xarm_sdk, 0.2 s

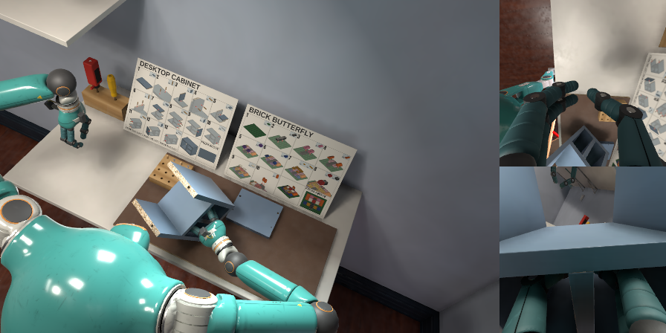R 381 -59 166, 48 88 -1, 71 -39 59, 9, tips 0 -15 144, 12 12 145, -12 12 145. L 379 338 271, 0 1 -100, 100 0 0, 12, tips 0 15 145, 12 -14 146, -12 -14 146. Base. Camera -187 -340 1284, 58 13 -80, 39 -91 13
right.set_servo_cartesian([381.0, -58.5, 165.6, 90.9, -54.1, 150.5])
right.set_gripper_position(63)
right.move_thumb(0.0, -14.8, 143.8)
right.move_index(11.5, 11.5, 145.5)
right.move_middle(-11.5, 11.8, 145.2)
left.set_servo_cartesian([379.4, 338.5, 271.5, 179.8, -0.6, 90.3])
left.set_gripper_position(82)
left.move_thumb(0.0, 15.0, 145.3)
left.move_index(11.5, -14.3, 146.2)
left.move_middle(-11.5, -14.4, 146.4)
base.move(0.0, 0.0, 0.0)

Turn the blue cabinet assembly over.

right.set_servo_cartesian([380.2, -59.2, 158.6, 90.2, -67.9, 151.0])
right.set_gripper_position(0)
right.move_thumb(0.0, 16.4, 125.0)
right.move_index(11.5, -11.9, 132.9)
right.move_middle(-11.5, -10.9, 133.5)
left.set_servo_cartesian([378.8, 338.7, 271.4, 179.8, -0.6, 90.3])
left.set_gripper_position(86)
left.move_thumb(0.0, 15.3, 145.4)
left.move_index(11.5, -14.7, 146.3)
left.move_middle(-11.5, -14.9, 146.4)
base.move(0.1, 0.2, 0.0)
